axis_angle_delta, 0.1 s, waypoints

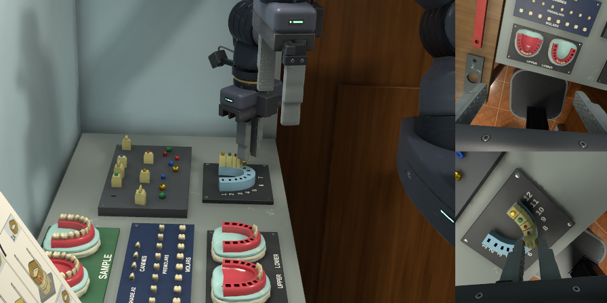R 405 -230 59, 0 0 -100, -80 -60 0, 16. L 452 96 275, 0 0 -100, 0 -100 0, 110. Base. Camera 686 934 580, -19 -90 -40, -98 19 4

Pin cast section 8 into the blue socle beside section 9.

right position: 0.0 -0.1 -0.6; rotation: 0.29 0.41 -0.87 0.9; gripper: 1.4
left position: 0.0 0.0 0.0
base: 0.0 0.0 0.0
